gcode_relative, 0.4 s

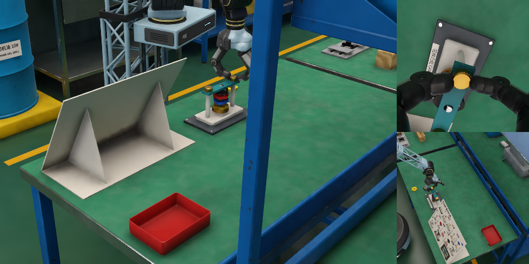R 532 -358 976, 3 1 -100, 100 2 3, 18, tips 0 -23 157, 30 106 171, 0 18 159, -30 106 171. Base. Camera 1174 -1846 1640, -41 78 -47, 88 47 2

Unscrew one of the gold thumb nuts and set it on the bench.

G91 G1 X1.4 Y2.1 Z-0.1 A-0.4 B0.0 C40.3 S3.3
M100 (index) 0.0 -4.5 2.5
M100 (ring) 0.0 -5.4 2.6
